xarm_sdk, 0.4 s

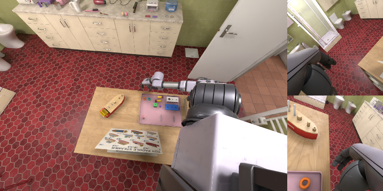R 323 -496 123, -10 15 -98, 97 -21 -13, 60, tips 15 10 124, 24 84 126, 5 84 126, -11 40 66, -27 38 59. L 242 294 698, 0 0 -100, -100 0 0, 96, tips 15 12 123, 26 -105 124, 5 -106 125, -16 -106 122, -40 -102 103. Base. Head -69 65. Camera 181 -56 980, 15 -39 -91, -94 -35 0
right.set_servo_cartesian([322.9, -496.2, 122.9, -172.7, -7.3, 77.0])
right.set_gripper_position(530)
right.move_thumb(15.1, 9.5, 124.5)
right.move_index(23.9, 84.4, 125.5)
right.move_middle(5.0, 84.3, 125.7)
right.move_ring(-11.3, 39.7, 65.9)
right.move_little(-27.1, 37.9, 59.1)
left.set_servo_cartesian([241.7, 293.6, 698.0, 180.0, 0.0, -90.0])
left.set_gripper_position(850)
left.move_thumb(15.0, 12.0, 123.1)
left.move_index(25.9, -105.4, 124.4)
left.move_middle(5.0, -106.2, 125.3)
left.move_ring(-16.1, -106.4, 121.7)
left.move_little(-39.7, -102.0, 103.2)
base.move(0.0, 0.0, 0.0)
head.move(-69.2, 65.3)

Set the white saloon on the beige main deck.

right.set_servo_cartesian([264.8, -502.9, 113.8, -171.1, -11.4, 101.7])
right.set_gripper_position(533)
right.move_thumb(15.2, 9.3, 124.4)
right.move_index(24.0, 84.6, 125.5)
right.move_middle(5.0, 84.5, 125.7)
right.move_ring(-11.4, 39.7, 66.0)
right.move_little(-27.3, 37.8, 58.5)
left.set_servo_cartesian([241.5, 293.6, 697.7, 180.0, 0.0, -90.0])
